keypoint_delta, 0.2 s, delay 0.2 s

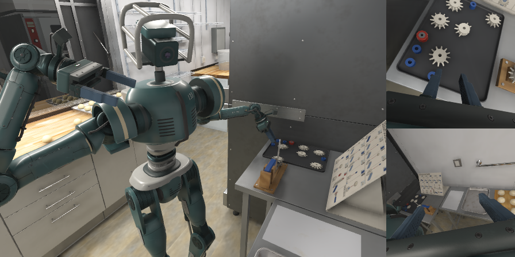R -171 124 510, 93 37 -5, -9 9 -99, 110. L 435 608 1160, 51 82 -25, -42 -2 -91, 36. Base. Camera 677, -2 41 91, 100 5 0

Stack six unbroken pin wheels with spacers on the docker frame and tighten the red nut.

R500500500 L517512530513500516499499512 B500500500
